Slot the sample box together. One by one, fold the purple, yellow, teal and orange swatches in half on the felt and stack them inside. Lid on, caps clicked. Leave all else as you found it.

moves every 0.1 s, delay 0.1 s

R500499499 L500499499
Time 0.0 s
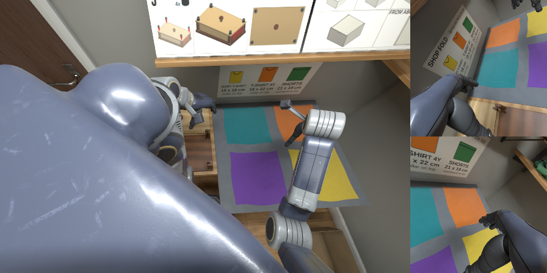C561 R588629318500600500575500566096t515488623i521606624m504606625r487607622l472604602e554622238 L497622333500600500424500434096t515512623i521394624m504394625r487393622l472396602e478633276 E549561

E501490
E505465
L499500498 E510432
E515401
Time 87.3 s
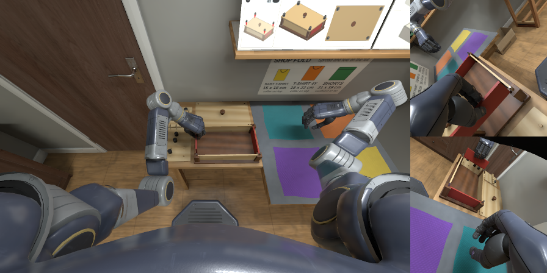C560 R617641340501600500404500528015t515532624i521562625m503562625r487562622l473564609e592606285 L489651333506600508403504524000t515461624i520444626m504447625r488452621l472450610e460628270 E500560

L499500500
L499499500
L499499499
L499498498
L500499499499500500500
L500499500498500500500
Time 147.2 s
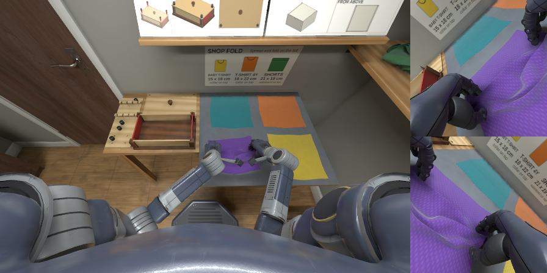C560 R561680323500600501481499598038t517534624i521582628m504592626r488596621l472596606e537631228 L513680321501600501491501400032t516462622i521420627m504411626r488404621l472404606e449634244 E500560

Rt500501498i500486496m500485498r500480500l500482502 L499502497t500503500i500512497m500514498r500522500l500521502
Rt499494502i500496499m500492500r500477500l500479501 Lt499508503i500504500m500507500r500518500l499516499
Rt499492503i500499501m500494501r499487500l500488500 Lt499507503i500501501l499506500
Rt499490503i500503502m500500501l500495500 Lt499510503i500496501m500498501r500501500l499500500
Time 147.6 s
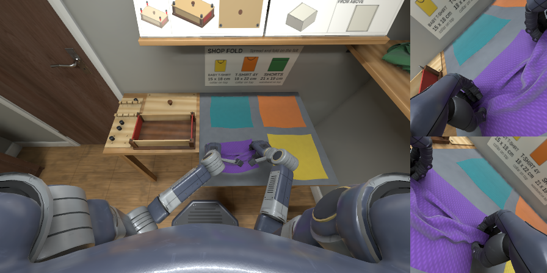C560 R561680323500600500481500598017t516538621i520565624m504574624r488573622l472574610e537631228 L513680321500600500491500400020t516464622i521433624m504426624r488429622l472428609e448634244 E500560

Rt499479503i501515502m500510501r500510501l500510501 Lt499519503i500486501m500490501r500488501l500489501
Rt499469502i501525501m500518500r500519501l500521498 L499501499t499529502i500477501m500482501r500478500l500480498
Rt499470501i500526500m500519500r501517501l500521497 Lt500529500i500476500m500482500r500481500l500480497
Rt500475499i500523499m500516500r500515499l500513496 Lt500526499i500480499m500485500r500486499
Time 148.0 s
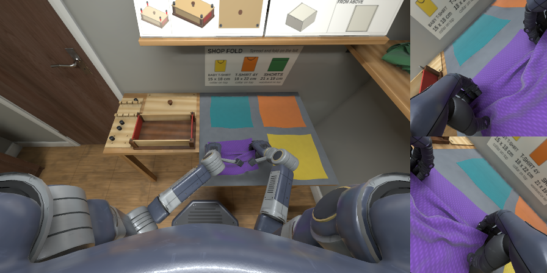C560 R562680323500600500481500598054t515514625i521581626m504586625r487583623l472587610e537631228 L513680321500600500490500400054t515485625i521416626m504414626r488415622l472413609e449634245 E500560

Rt500483498i500516498m500508500r500509499 Lt501519497i500491499m500489499l501495498
Rt500494499i500510498m500506500 Lt500508499i500499500m500491500
Rt500502500 Lt500499500m500492500
Rt500507501i500496500m500499500r500498500l500502499 Lt500495501m500498500r500502500l500501500
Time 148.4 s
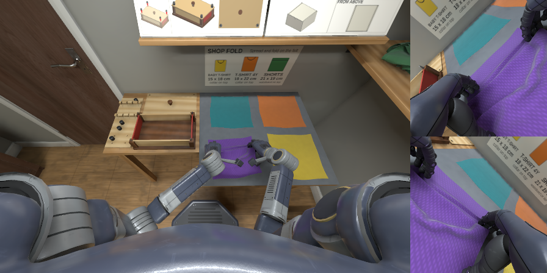C560 R562680323500600500481500598089t515494624i521601624m504595625r487595622l473592608e537631228 L513680321500600500491500400087t515506623i521404625m504404625r488406622l473406607e448634245 E500560

Rt501513502i500491502m500496501r500495500l500499500 Lt500482502i500507501m500505501r500505500l499503501
Rt500504500i500492501m500497500r500498500l500502499 Lt501470500i500514501m500510500
Rt500510500i500493501m500496500r500496500l499500500 Lt500494501i500502501m500503501
Rt500515500i500492501m500495500 Lt501486499i500507500m500505500r500503500l500499500
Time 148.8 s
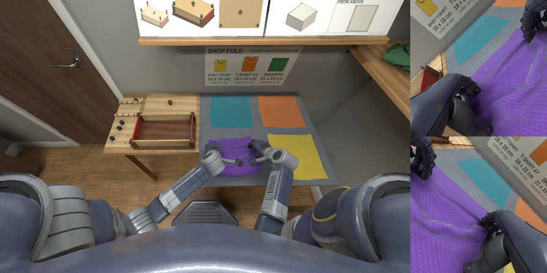C560 R561680323500600500481500598075t515503625i521593625m504594625r487592622l473589609e537631228 L513680321500600500490500400063t515488625i521413626m504409625r488410622l473412609e448634244 E500560

Rt501516500i500491501m500494500r500495500l499500500 Lt501483497i500512499m500508500r500507500l500503500
Rt501511500i500494500r500496500l499500500 Lt501486498i500510499m500508500r500506500l500505500
Rt500503500i500498500r500499500l500501499 Lt500498500i500504500m500503500r500502500l499500500
Rt500493500i500503499m500501500r500502500l500504499 Lt499515501i500494500m500496500r500496500l500495499
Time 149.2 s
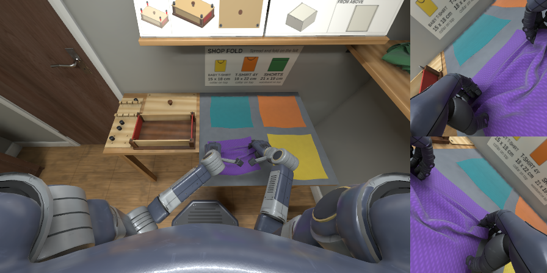C560 R561680323500600500481500598057t515515625i521585626m504588625r487587622l473587610e537631228 L513680321500600500491500400041t516474623i521420626m504416625r488416622l473416610e449634244 E500560

Rt500489500i500505500r500504500l500506498 Lt499522501i500490500m500494500r500493500
Rt500488499i500505499m500502500l499506498 Lt500519500i500489499l500496499
Rt500489499i500503500 Lt500515499i500491499m500496500l500497499
Rt500492499 Lt500510499i500494499m500497500
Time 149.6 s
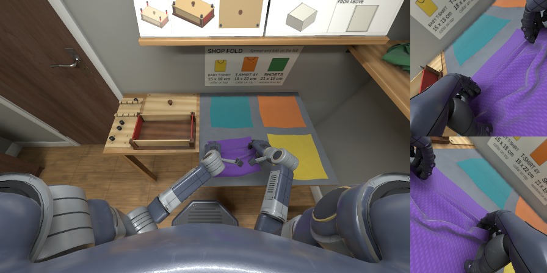C560 R561680323500600500481500598069t515505624i521589625m504589625r487590622l473590609e537631228 L513680321500600500490500400068t515494625i521411625m504411625r488410622l473409609e448634244 E500560

Rt500498500 Lt500505500i500499500
Rt500501500m500502501 Lt500499501i500501501m500496501
Rt500503501m500500501l500501500 Li500503501m500499501r500501500l499499500
Rt500506501i500499500m500499501r500494500l500496500 Lt500491501i500505501m500501501r500506500l499503500
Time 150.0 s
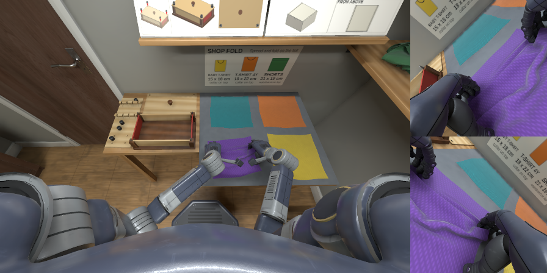C560 R561680323500600500481500598073t515502624i521590626m504590625r487590622l473590609e537631228 L513680321500600500491500400076t515500624i521408625m504411625r488409622l473410609e448634244 E500560

Rt500513500i500494500m500497500 Lt501478500i500512500m500506500
Rt500504500i500499500m500499500l500497500 Lt502465496i500518499m500510499
Rt500514499i500493500m500495499r500498500l500499500 Lt503464494i500519498m500511499r500503500l500501500
Rt501520498i500489500m500491500r500496500l500497500 Lt502473493i500517497m500513498r500509500l500508500
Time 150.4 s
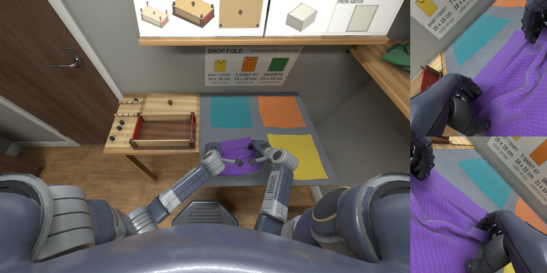C560 R561680323500600500481500598064t515509625i521587626m504589625r487585622l473586609e537631228 L513680321500600500490500400041t516476624i521422626m504418625r488415622l472413609e449634244 E500560

Rt501514499i500492500m500493500 Lt500492497i500513498m500513499r500516500l500516500
Ri500493499m500493500r500493500l500493500 Lt499504501i500507499m500510500r500516500l500516500
Ri500494499m500493500r500491500l500491500 Lt499510504i500502501m500506501r500512500l500512500
Rt499483501i500507500m500506500r500507500l500507500 Lt499510503i500499501r500507500l500507500
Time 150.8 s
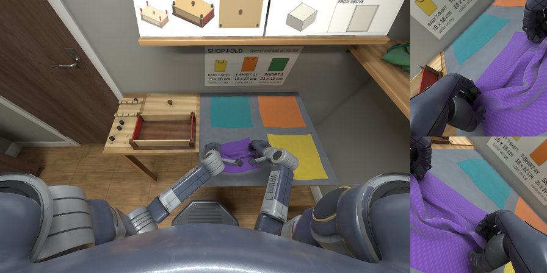C560 R561680323500600500481500598041t516524623i521579625m504580625r487579622l473581609e537631228 L513680321500600500491500400014t516462620i521435623m504432624r488431622l472429609e448634244 E500560

Rt499480501i500512501m500511501r500511500l500512500 Li500499501m500503501r500505500l500505500
Rt499478500m499514500 Lt500503501r500504500l500504500
Rt500483499i500507500m499510500 Lt500503501
Rt500493499i500504499 Lt500503501
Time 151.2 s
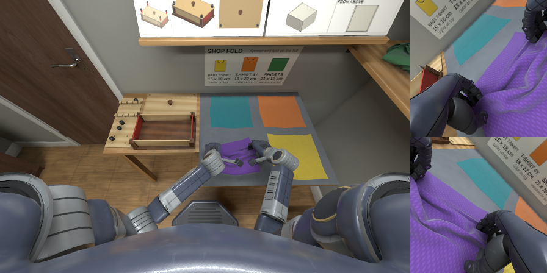C560 R561680323500600500481500598069t515504624i521588626m504589625r487588622l473590609e537631228 L513680321500600500491500400021t516470623i521435625m504433625r488438622l472436609e448634244 E500560

Rt500502500 Lr500501500
Rt500506500m500502500 Lt500502501
Rt500505501m500501501
Ri500499500
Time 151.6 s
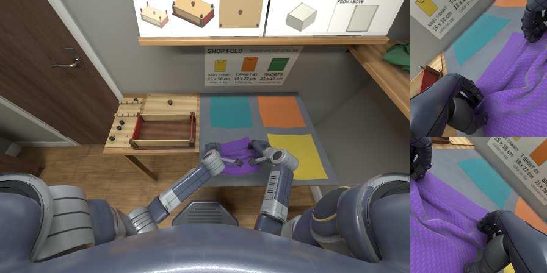C560 R561680323500600500481500598073t515504624i521591625m504592625r487588622l473589609e537631228 L513680321500600500491500400024t515473624i521435625m504434625r488439622l472437609e449634244 E500560

Ri500498500m500500501 Lr500501500l500501500
Rm500499500 Li500500501
hold
Rm500498500
Li500499500r500499500l500499500
Rm500497501 Lt500501500i500498500m500499500r500496500l500496500
Lt500502500i500497500m500497500r500493500l500493500
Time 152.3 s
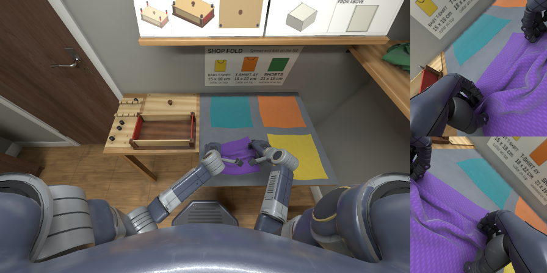C560 R562680323500600501481500598070t515504625i521589625m504591625r487588622l473589609e537631228 L513680321500600500491500400023t515473624i521435625m504435625r488440622l472437609e449634244 E500560

Rt500501499 Lr500493500l500493500
Rm501496500 Li500497500r500495500
Li500497501m500498501
Lt500502501i500496501
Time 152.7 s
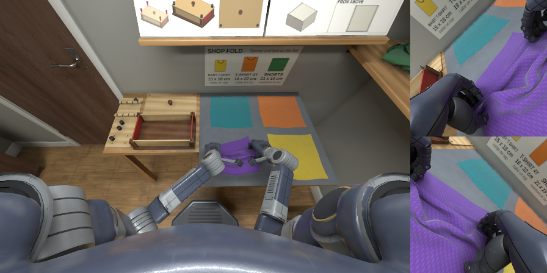C560 R562680323501600501481499598069t515506624i521589625m504590626r487588622l473589609e537631228 L513680321500600500491500400025t515473624i521434625m504433625r488432622l472430609e449634244 E500560

Rt500500501 Lt499503501m500498501
Rm500497500
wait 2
R500500499500500500500m499497500 L500500499i500497500m499498500
Li501497501m499498501
Lt500502500
hold
Rt500499499 Lm500499500
Lt500499500
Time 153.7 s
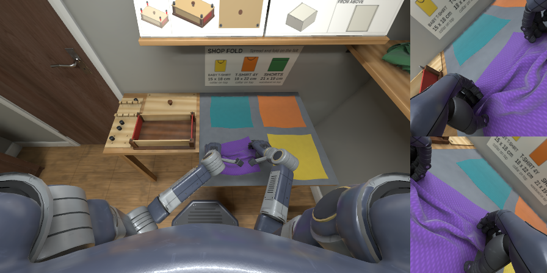C560 R562680323500600501481499598067t515506625i521589625m504587625r487588622l473589609e537631228 L513680320500600500491500400031t515476625i521431626m503431626r488431622l472429609e449634244 E500560

Li500499500
Rm500501500
Lm500501500
hold
Lm501501500
Rm500501500 Lm501501500
Li499500500
Lm500501500
hold
Rm500502500
hold
Rt500501501
R499501500 L499502499i501500500
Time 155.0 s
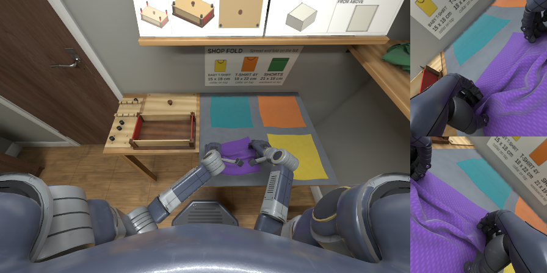C560 R562680323500600501481499598069t515505624i521589625m504588625r487588622l473589609e537631228 L513680321500600500490500400029t515475625i520431626m504432625r488431622l472429609e448634244 E500560

Rm500501501
R500501499 Li501500499m500501499
Rm500501501
Lt500499500
Lm500499500
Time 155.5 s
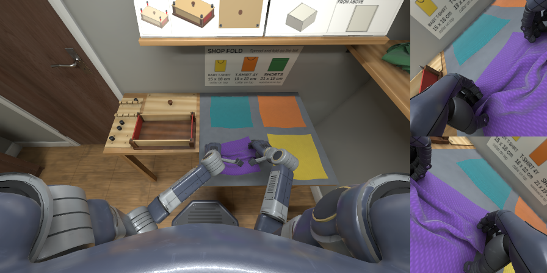C560 R562680323501600501481499598069t515505625i521589625m504588625r487588622l473589609e537631228 L513680321500600500491500400028t515475625i522432625m504433625r488431622l472429609e449634245 E500560

Rt500504500i500494500m500495500r500496500l500497500 Lt500494500i499502501m500503501r500505500l500505500
hold
Ri500494501r500495500 Li500503501m500504501r500505500l500505500
Rt500504500i500495501m500495500r500495500l499501499 Lt500493500i500505500m500505500r500505500l500506500
Ri500495500m500495500r500495500l499503498 Lt500494500i500506500m500506500r500505500l500506500
